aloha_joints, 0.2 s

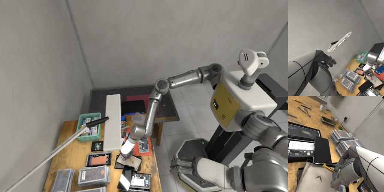R joints 82 15 -103 66 59 -32 58, 748 114 79, -1 0 -100, 82 58 -1, 0, tips 18 42 122, 19 60 123, 7 49 68, -11 46 60. L joints 104 119 -79 129 112 -43 9, 514 402 545, 33 -18 -93, -82 43 -38, 104, tips 9 10 133, 25 -112 135, 6 -113 135, -11 -113 131. Torso joints 723. Camera 701 577 1124, -9 -71 -70, -99 13 0
[1.818, 2.074, -1.380, 2.250, 1.947, -0.749, 0.151, 1.00, 0.009, 0.010, 0.133, 0.025, -0.112, 0.135, 0.006, -0.113, 0.135, -0.011, -0.113, 0.131, 1.433, 0.268, -1.794, 1.159, 1.022, -0.561, 1.011, 0.00, 0.018, 0.042, 0.122, 0.019, 0.060, 0.123, 0.007, 0.049, 0.068, -0.011, 0.046, 0.060, 0.723]

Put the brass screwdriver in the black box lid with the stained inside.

[1.819, 2.075, -1.380, 2.251, 1.947, -0.749, 0.151, 1.00, 0.009, 0.010, 0.133, 0.025, -0.112, 0.135, 0.006, -0.113, 0.135, -0.011, -0.113, 0.131, 1.430, 0.261, -1.794, 1.146, 1.025, -0.550, 0.998, 0.00, 0.018, 0.049, 0.119, 0.020, 0.053, 0.120, 0.007, 0.049, 0.068, -0.011, 0.047, 0.060, 0.723]
